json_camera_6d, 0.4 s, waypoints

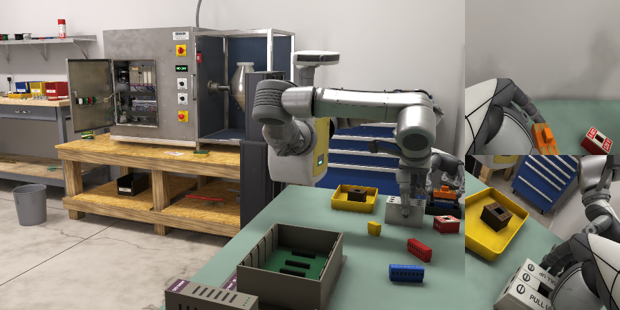R 424 124 1038, 1 98 22, 45 -20 87, 72, tips 11 7 134, 26 95 135, 7 95 135, -11 44 71. L 549 94 1095, -35 77 -53, -89 -9 44, 29, tips 14 -20 134, 17 -82 135, 7 -48 68, -11 -47 60. Base. Camera 1218, -1 -98 -22
{"right": {"position": [0.424, 0.124, 1.038], "rotation": [-0.892, -0.085, 0.444, 0.452, -0.200, 0.870], "gripper": 0.072, "thumb": [0.011, 0.007, 0.134], "index": [0.026, 0.095, 0.135], "middle": [0.007, 0.095, 0.135], "ring": [-0.011, 0.044, 0.071]}, "left": {"position": [0.549, 0.094, 1.095], "rotation": [-0.292, -0.629, -0.720, -0.892, -0.092, 0.443], "gripper": 0.029, "thumb": [0.014, -0.020, 0.134], "index": [0.017, -0.082, 0.135], "middle": [0.007, -0.048, 0.068], "ring": [-0.011, -0.047, 0.060]}, "base": [0.000, 0.000, 0.000]}

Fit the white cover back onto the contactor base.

{"right": {"position": [0.424, 0.124, 1.038], "rotation": [-0.892, -0.085, 0.444, 0.452, -0.200, 0.870], "gripper": 0.047, "thumb": [0.014, 0.021, 0.134], "index": [0.026, 0.081, 0.135], "middle": [0.007, 0.082, 0.135], "ring": [-0.011, 0.044, 0.072]}, "left": {"position": [0.549, 0.094, 1.095], "rotation": [-0.292, -0.628, -0.721, -0.892, -0.093, 0.442], "gripper": 0.031, "thumb": [0.014, -0.019, 0.134], "index": [0.017, -0.083, 0.135], "middle": [0.007, -0.048, 0.068], "ring": [-0.011, -0.047, 0.060]}, "base": [0.000, 0.000, 0.000]}
